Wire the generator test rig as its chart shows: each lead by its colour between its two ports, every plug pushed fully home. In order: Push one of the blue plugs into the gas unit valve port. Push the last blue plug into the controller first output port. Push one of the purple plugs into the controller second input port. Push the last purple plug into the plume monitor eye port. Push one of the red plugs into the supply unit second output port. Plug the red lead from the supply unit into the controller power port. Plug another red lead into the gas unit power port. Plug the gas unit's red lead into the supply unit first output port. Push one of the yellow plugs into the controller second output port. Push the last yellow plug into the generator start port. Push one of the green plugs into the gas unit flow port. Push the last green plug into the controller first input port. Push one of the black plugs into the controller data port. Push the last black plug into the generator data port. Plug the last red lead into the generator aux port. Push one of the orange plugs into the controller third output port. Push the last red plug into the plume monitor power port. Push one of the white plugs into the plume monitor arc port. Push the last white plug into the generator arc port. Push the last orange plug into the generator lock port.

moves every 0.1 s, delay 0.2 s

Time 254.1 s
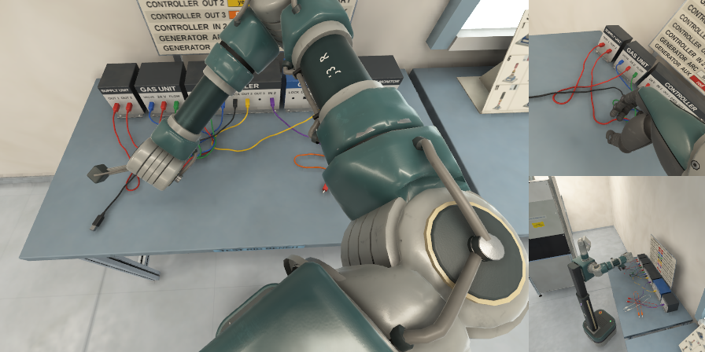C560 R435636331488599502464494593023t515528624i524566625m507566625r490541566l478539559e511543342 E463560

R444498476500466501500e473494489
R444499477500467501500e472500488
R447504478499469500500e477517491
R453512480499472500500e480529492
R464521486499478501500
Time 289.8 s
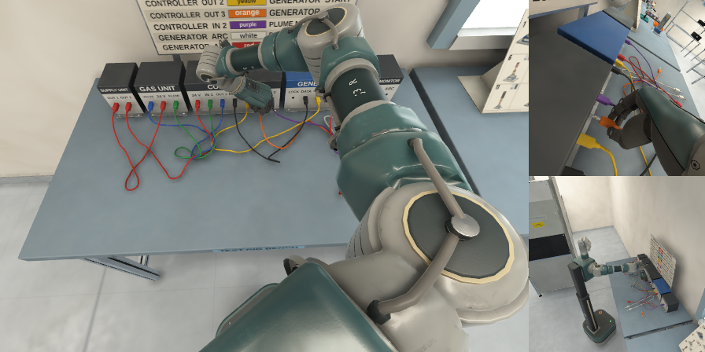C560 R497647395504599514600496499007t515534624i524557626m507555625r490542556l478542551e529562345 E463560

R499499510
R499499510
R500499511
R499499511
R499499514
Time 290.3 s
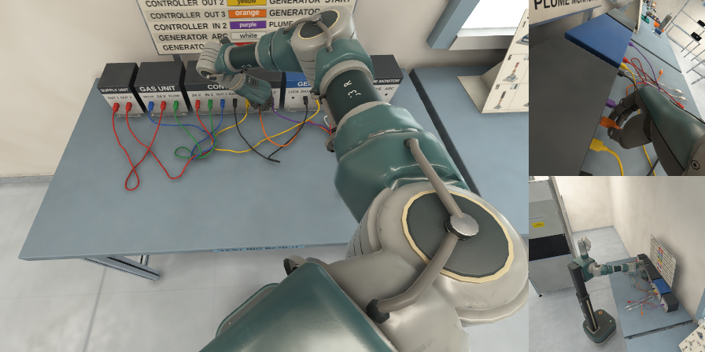C560 R497646399504599514600496499007t514534624i523557626m505555625r490543556l478542551e526563345 E463560

R499499515
R499499510
R499499506502500500500
R500499501
R500499495
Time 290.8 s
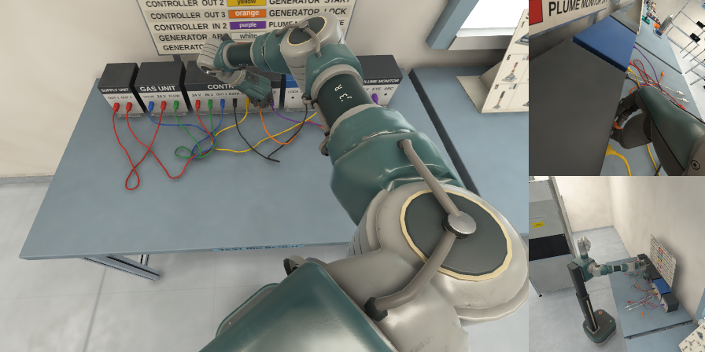C560 R497647403504599513600496499007t513535624i523557626m505555625r490543556l478542551e522565345 E463560

R500499495
hold
hold
Rm500489495
R500497497t502514495i499493497m500494497r500499502l500499501
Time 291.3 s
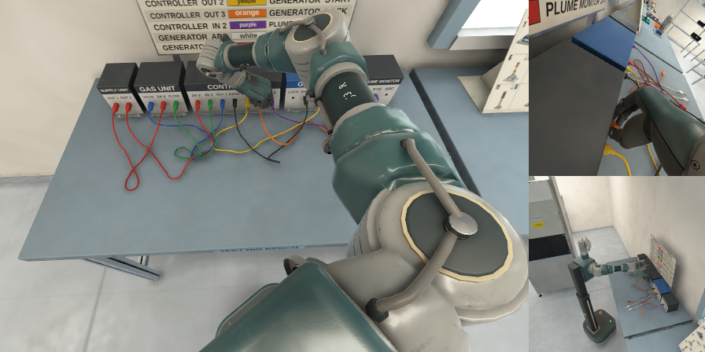C560 R497647401504599514600496498007t514534624i523557626m505555625r490543556l478542551e524564344 E463560

R500494495t501503499i500502499m501504499r500498506l501498505
R500490492t500495500i500507500m500510500r500498509
R501481486500502500500t500493500i500508500m500511500l500499504
R504474482500504500500t500492500
R508477481500510500500t500496500m500503500r500500502l500500502
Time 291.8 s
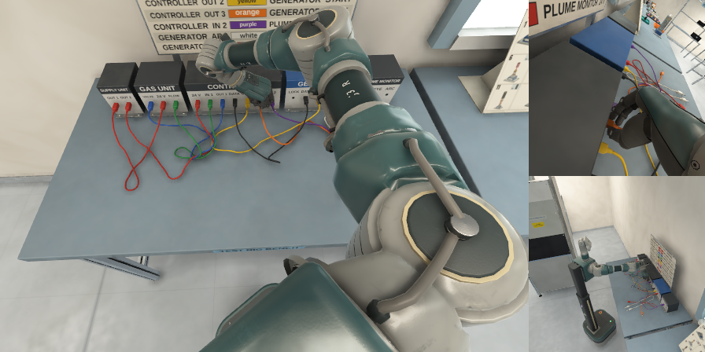C560 R497645399504599514600496498011t515534624i523561625m506559625r490541561l479540555e526562344 E463560

R511485480500517500500t500499500
R514493480499524500500t500501500
R517497480499530500500i500499500l500500502
R519499479499533500500
R520500479500533500500e513504499
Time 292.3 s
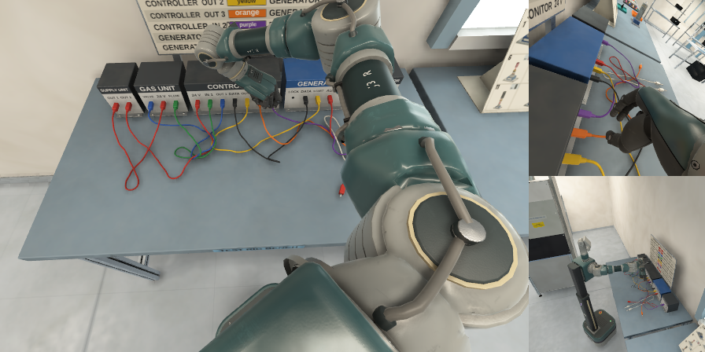C560 R502635390508599513597496474024t515527624i524566626m506566625r490541566l478539558e534557345 E463560

R520499479500533500500e514496499
R521499479499533500500e518496498
R520499479499533501500
R520500479500533501500
R521500479500533500500
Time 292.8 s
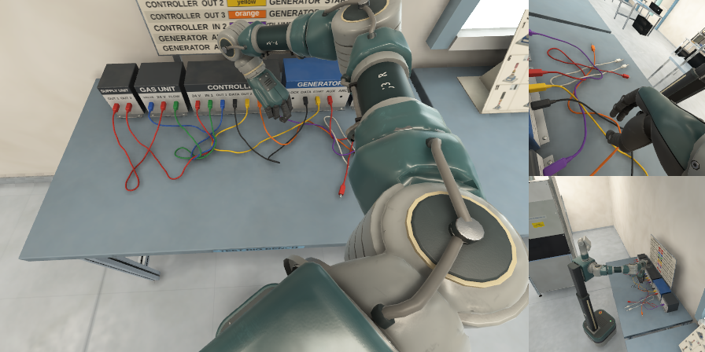C560 R512636379514599506564495423023t515528624i524565626m506566625r490541566l478539559e542558345 E463560

R521500478499533500500
R521500478499533501500
R520499479500533501500
R521499479500533501500
R520500479500534501500
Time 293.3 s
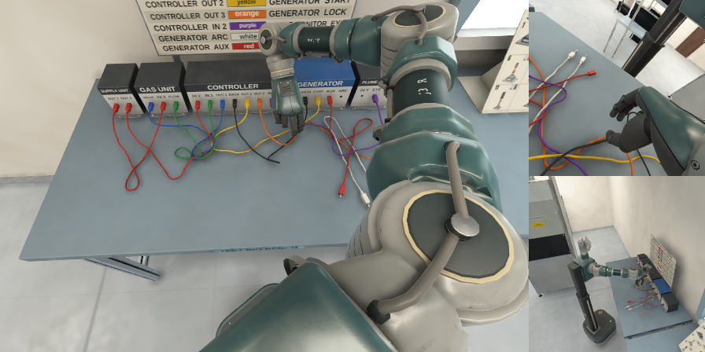C560 R523636368514599496507495400023t515528624i524565626m506566625r490541566l478539559e561559340 E463560

R521500479500534501500
R521499479500533501500
R521499478500533501500
R521500478500533500500
R521500478500533500500
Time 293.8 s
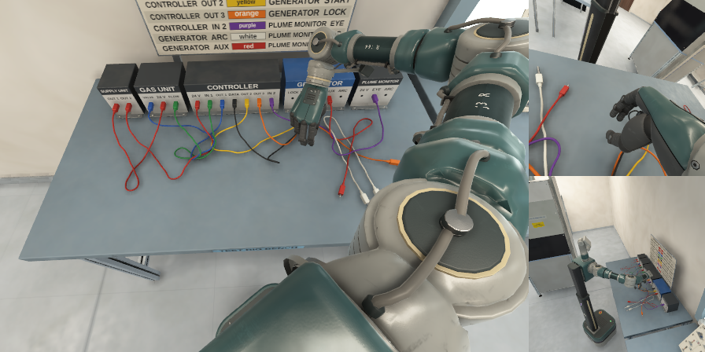C560 R534636357509599489447495415023t515528624i524565626m506566625r490541566l478539559e584557327 E463560

R521499479500533501500
R521499478500533501500
R521500478500533501500e528490454
R520500478500533501500
R520500478501532501500
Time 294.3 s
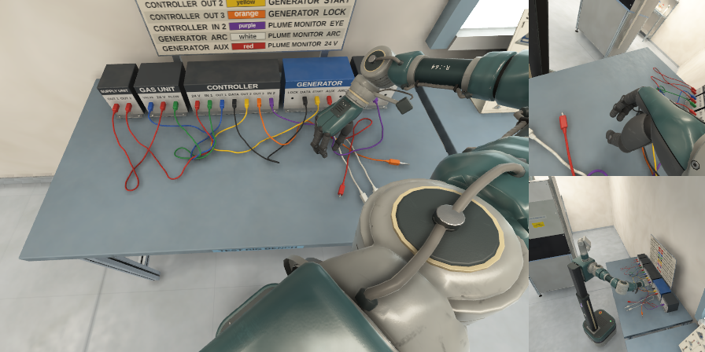C560 R545636347501599486407495462023t515528624i524565626m506566625r490541566l478539559e604551305 E463560

R519506479501530500500
R516513482500527500500
R512522487500520500500e505503481
R508527491500513500500
R504522496500507500500
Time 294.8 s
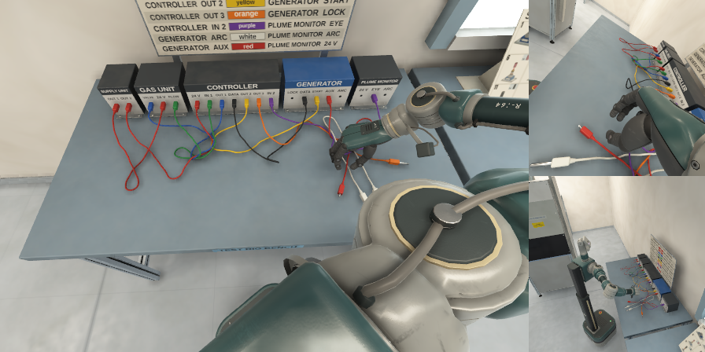C560 R555639336493599489402495519023t515528624i524565626m506566625r490541566l478539559e613544282 E463560

R501514498
R499507499
hold
hold
hold
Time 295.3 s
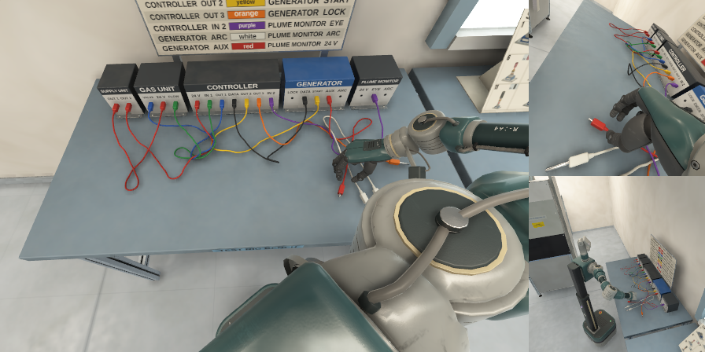C560 R558648334491599489405495532023t515528624i524565626m506566625r490541566l478539559e613547281 E463560

hold
hold
R498500500
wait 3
R498499498501501500500
R497500497501502500500
R496505496500503500500
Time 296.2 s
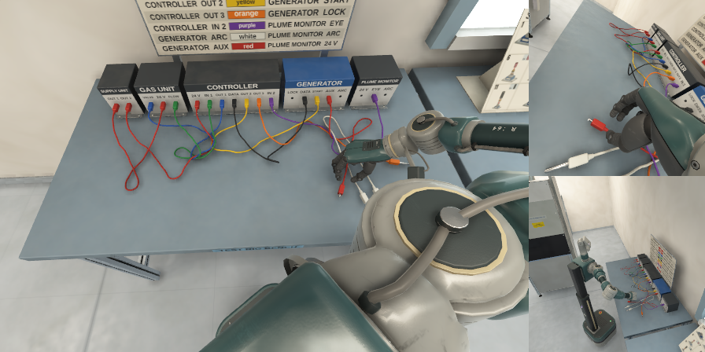C560 R558649334491599489405495532023t515528624i524565626m506566625r490541566l478539559e613547281 E463560

R496510495500504500500
R496515497
R498517499
R499514500
R499509499
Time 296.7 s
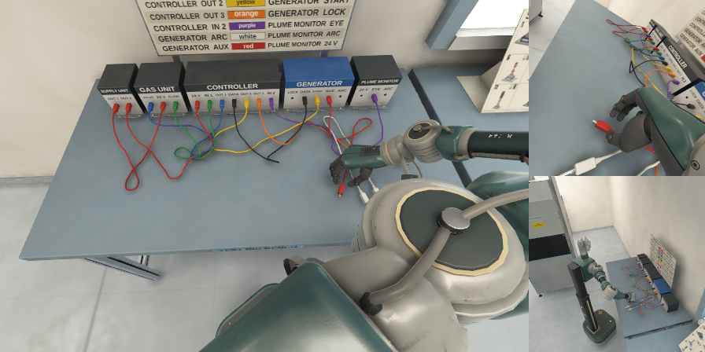C560 R556653332491599490407495536023t515528624i524565626m506566625r490541566l478539559e613549282 E463560

R499504499
R499502500
hold
hold
Rt500502500i500496500m500497500
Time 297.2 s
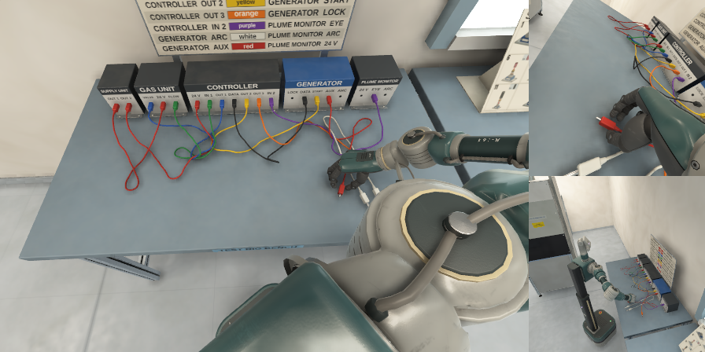C560 R556657333491599491407495536023t515528624i524565626m506566625r490541566l478539559e613551284 E463560

Rt500504500i500494500m500495500
Ri500494500m500495500
Rt500505500i500494500m500495500
Rt500505500i500494500m500495500
Rt500505500i500493500m500495500
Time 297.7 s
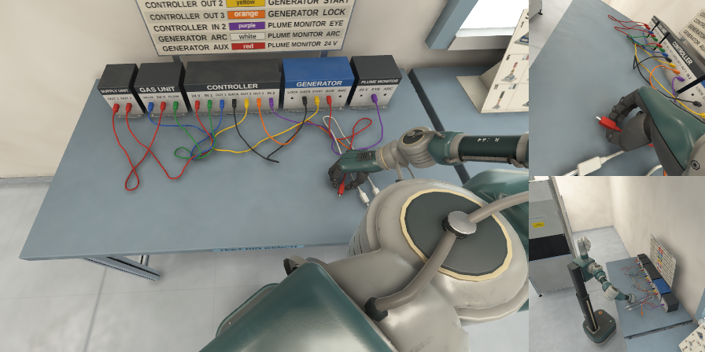C560 R556657333491599491407495536016t515529625i524560626m506562625r490541566l478539559e613551284 E463560

Rt500501500i500498500m500495500
Ri500499499m500495500
Rm500495500
Rt500507498i499494498m500499499
Rt500514497i498491498m500497498r500500498l501500499
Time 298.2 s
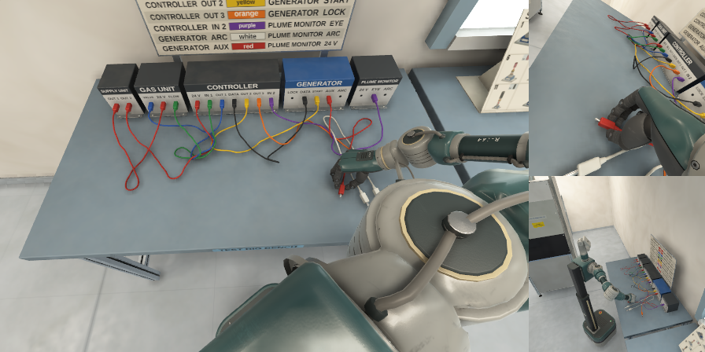C560 R556657333491599491407495536010t515530625i524556626m506554626r490541566l478539559e613551284 E463560

Rt501520494i498489497m500495497r500500497l501500497
R499500500t502521493m499493496
R499492500i497488495r500500497
R499481500r500500497l501500498e503494488
R500465500500498500500t501514496i497491497m500495498l501501498
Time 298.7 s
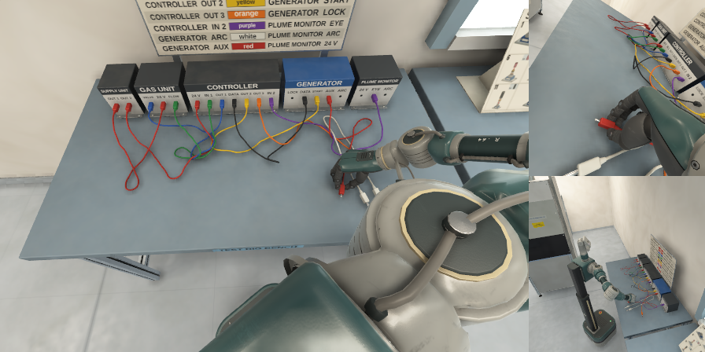C560 R556657333491599491407495536007t515532625i525555626m506554625r490540563l479539557e613551284 E463560

R501454501500495500500r500500497l500500498
R502459504500488500500t502516496i498490497l500500498
R504472509500481500500t502517495i498489496m500493497r500501497l500500498
R506486515500474500500t503519494i497488496m500492496l500501498
R507496518500468500500t503521493i497487495m499491495l500501498e492516535
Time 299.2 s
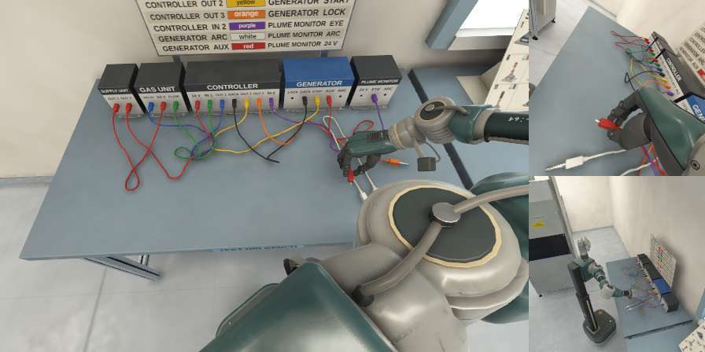C560 R557638334492599490403495524007t514532625i524555627m506554626r491540559l479540554e614543278 E463560

R507500519499466500500r499501499e489517539
R507500518499466499500m499491496r499501499l500501499
R507499517500465499500
R508499516500465499500
R508500516500466499500
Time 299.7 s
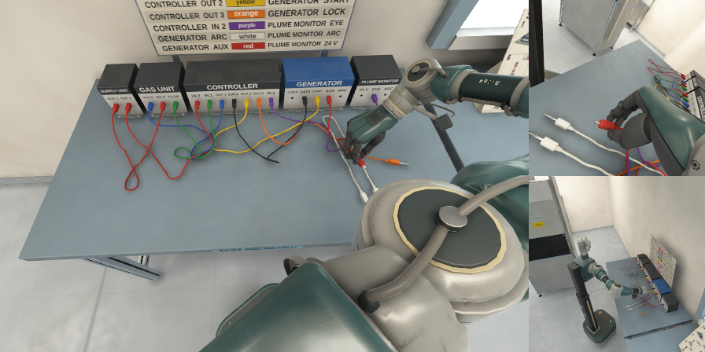C560 R562636343499599487406494465007t514532625i526553626m506554626r490542557l478541551e609549294 E463560

R508500517500466499500
R508500517500465499500
R508500516500465499500
R508500515500465499500
R508500516500465499500
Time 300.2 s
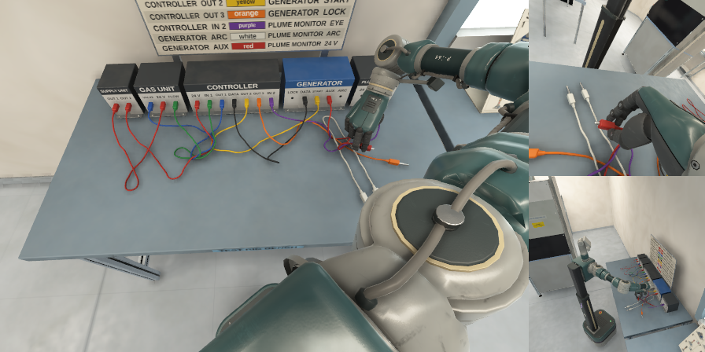C560 R567636353507599489446494416007t513532625i526553626m507554626r490542556l478542551e599553312 E463560

R509500516500465499500
R509500516500465499500
R509500515501465499500
R509500515501465499500e491499510
R509500515501465499500
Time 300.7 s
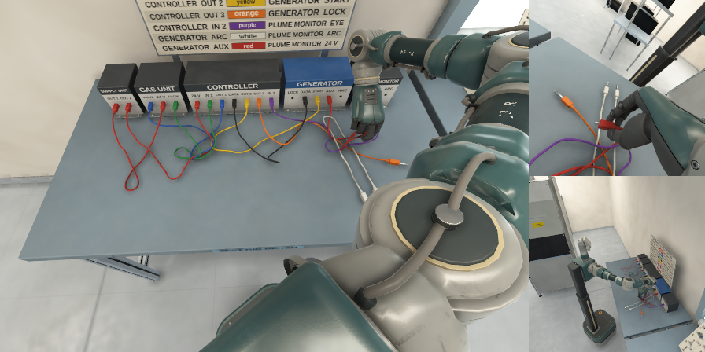C560 R572636362512599495508494400007t513532625i526553626m507554626r490542556l478542551e590556322 E463560

R509499516500465500500
R510500515500465500500
R509500515501466500500
R509499515501466499500
R509499516501465499500
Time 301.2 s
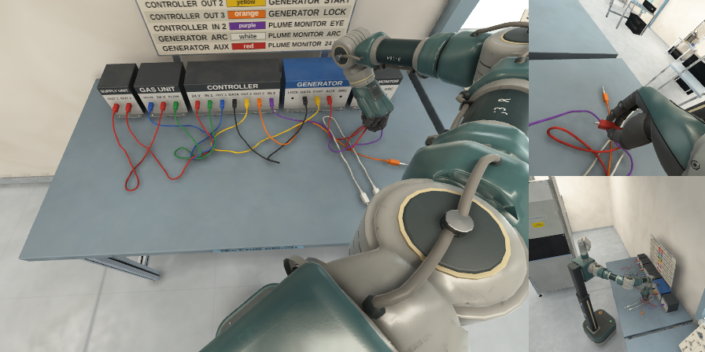C560 R577636372512599503567495426007t513532625i526553626m507554626r490542556l478542551e588556323 E463560

R510502516501465500500
R510505515500466500500
R509510513500469499500
R507513511501473500500
R505511508501481500500
